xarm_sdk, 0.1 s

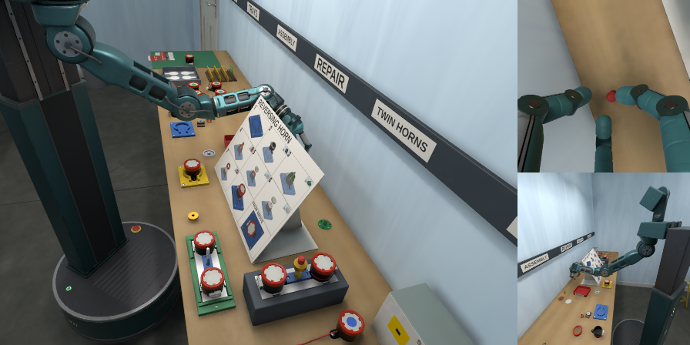R 636 344 54, 43 -8 -90, -88 15 -44, 31, tips 0 -24 153, 21 12 153, -20 12 153. Base. Camera 885 -568 685, -31 73 -60, 89 45 8
arm.set_servo_cartesian([635.9, 344.0, 54.3, -153.8, -0.3, -100.0])
arm.set_gripper_position(177)
arm.move_thumb(0.0, -23.7, 152.9)
arm.move_index(20.7, 11.9, 152.8)
arm.move_middle(-20.4, 11.8, 152.7)
base.move(0.0, 0.0, 0.0)

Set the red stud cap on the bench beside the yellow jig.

arm.set_servo_cartesian([637.0, 344.3, 49.2, -153.8, -0.3, -100.0])
arm.set_gripper_position(179)
arm.move_index(20.1, 12.2, 152.7)
arm.move_middle(-20.8, 12.2, 153.0)
